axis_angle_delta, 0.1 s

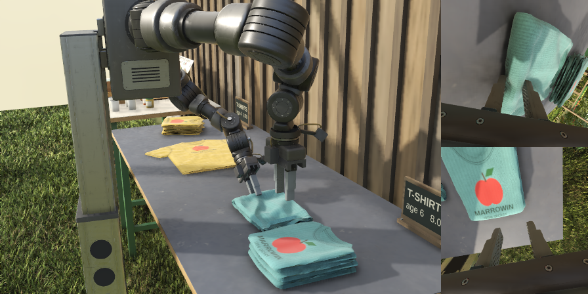R 331 -405 241, 0 0 -100, 15 -99 0, 40. L 405 84 29, 12 -70 -71, 12 -70 71, 28. Base. Camera -26 -1397 673, 20 94 -29, 98 -21 -3

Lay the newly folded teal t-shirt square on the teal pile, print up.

right position: 0.0 0.0 0.0
left position: 0.0 0.1 -0.2; rotation: -0.18 -0.44 0.88 0.1
base: 0.0 0.0 0.0
